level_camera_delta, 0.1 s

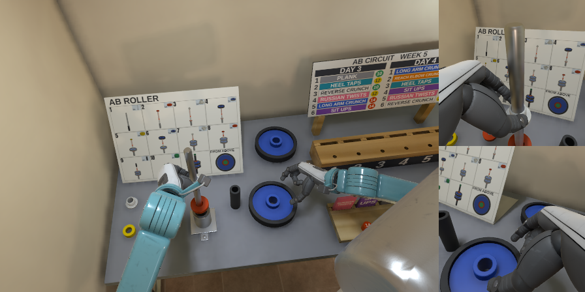R 163 788 463, -57 81 -12, -20 0 98, 45, tips 15 5 124, 15 88 125, 6 44 74. L -101 636 406, 45 80 41, 67 1 -74, 9, tips 16 -31 124, 16 -65 125, 6 -45 63. Base. Camera 1683, -4 78 63, 100 5 0

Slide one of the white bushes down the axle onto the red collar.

R500500500500500500501t500500500i500500500m500500499 L500553500500500500491t501484495i502517494m500500500 B500500500
